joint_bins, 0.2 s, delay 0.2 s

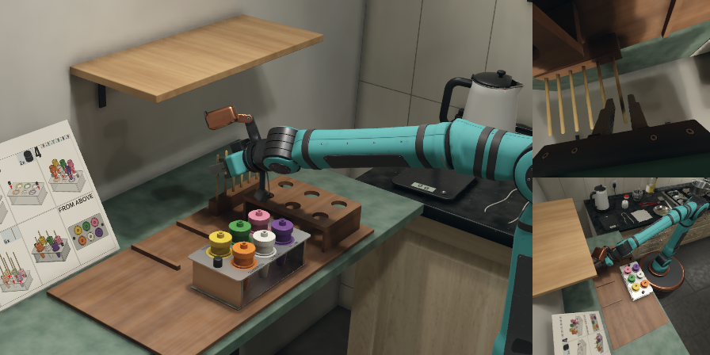R joints -25 -4 109 -42 19 48, 752 266 1022, 86 15 -49, -18 98 0, 24. Camera -778 1282 1885, 72 -54 -43, -58 -81 4

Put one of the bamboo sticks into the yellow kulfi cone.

128 128 128 128 128 128 0
